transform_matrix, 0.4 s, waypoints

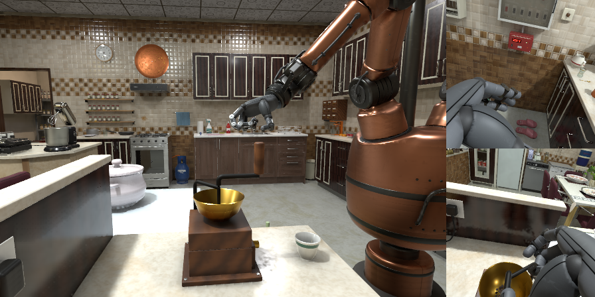R 267 -635 1226, 59 -22 -78, -33 -94 2, 28, tips 12 11 91, 13 68 91, 5 36 62, -9 34 55. L 446 55 1347, 32 -78 -54, -90 -43 9, 81, tips 13 10 103, 18 -89 104, 3 -89 105, -11 -90 102. Camera 850 -760 1264, -99 10 -13, 10 99 0
right matrix: 0.740 -0.328 0.586 0.267 -0.242 -0.944 -0.223 -0.635 0.627 0.023 -0.779 1.226; gripper: 0.028; thumb: 0.012 0.011 0.091; index: 0.013 0.068 0.091; middle: 0.005 0.036 0.062; ring: -0.009 0.034 0.055
left matrix: 0.303 -0.898 0.319 0.446 -0.459 -0.430 -0.777 0.055 0.835 0.089 -0.542 1.347; gripper: 0.081; thumb: 0.013 0.010 0.103; index: 0.018 -0.089 0.104; middle: 0.003 -0.089 0.105; ring: -0.011 -0.090 0.102

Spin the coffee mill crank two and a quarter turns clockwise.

right matrix: 0.730 -0.353 0.585 0.276 -0.273 -0.936 -0.224 -0.621 0.626 0.003 -0.780 1.221; gripper: 0.029; thumb: 0.013 0.010 0.091; ring: -0.008 0.034 0.055
left matrix: 0.303 -0.898 0.318 0.447 -0.459 -0.430 -0.777 0.055 0.835 0.089 -0.543 1.347
